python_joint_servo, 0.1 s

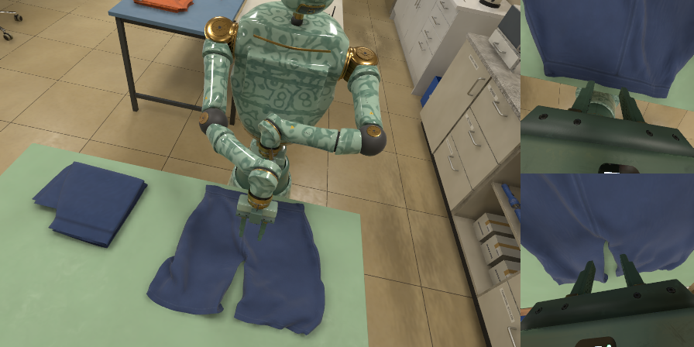R joints 63 -5 -51 59 62 -110 -101, 602 -5 926, 30 -2 -95, -1 100 -2, 45. L joints 85 13 -99 109 98 -103 131, 385 -2 927, 17 1 -98, 0 -100 -1, 45. Torso joints 360. Base. Camera 1115 -17 1756, -68 0 -74, -15 98 14
right.servo_j([1.103, -0.081, -0.887, 1.026, 1.084, -1.916, -1.756])
right.gripper.move(0.045)
left.servo_j([1.475, 0.218, -1.726, 1.902, 1.712, -1.798, 2.290])
left.gripper.move(0.045)
torso.move(0.360)
base.move(0.000, 0.000, 0.000)

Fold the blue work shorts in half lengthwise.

right.servo_j([1.111, -0.074, -0.873, 1.079, 1.110, -1.982, -1.714])
left.servo_j([1.570, 0.209, -1.777, 1.930, 1.743, -1.736, 2.306])
torso.move(0.342)
